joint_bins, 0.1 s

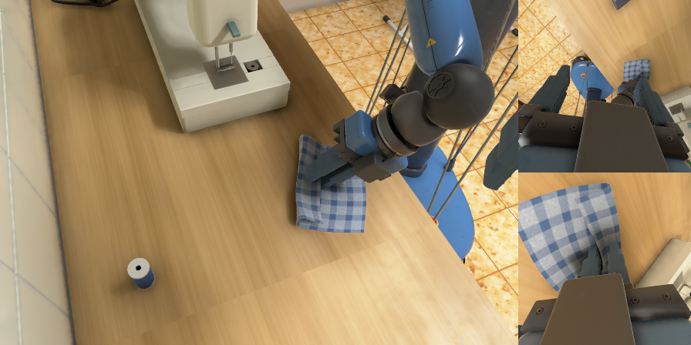R joints -23 11 69 -36 -84 10, 496 -178 23, 19 -56 -81, 26 -77 59, 16. L joints -20 47 68 0 -115 20, 639 10 309, 0 0 -100, 0 -100 0, 94. Torso joints 845. Camera 862 -135 535, -53 -21 -82, -40 92 3

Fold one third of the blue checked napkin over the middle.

128 128 128 128 128 128 47 128 128 128 128 128 128 255 128
